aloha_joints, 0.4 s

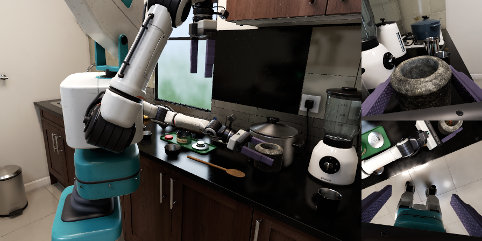R joints 154 -4 -119 59 -21 103 -126, 373 30 432, 0 0 -100, 0 -100 0, 128. L joints 59 25 -73 86 -144 15 26, 646 -75 123, 63 -74 -23, -76 -65 -1, 105. Torso joints 391. Base. Camera 45 -776 511, 29 91 -29, 95 -30 2
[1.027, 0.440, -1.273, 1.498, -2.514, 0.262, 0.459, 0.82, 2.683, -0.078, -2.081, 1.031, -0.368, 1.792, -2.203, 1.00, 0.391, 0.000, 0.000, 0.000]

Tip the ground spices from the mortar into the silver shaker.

[0.859, 0.732, -1.080, 1.861, -2.546, 0.364, 0.509, 0.74, 2.689, -0.076, -2.079, 1.041, -0.367, 1.788, -2.199, 1.00, 0.391, 0.000, 0.000, 0.000]
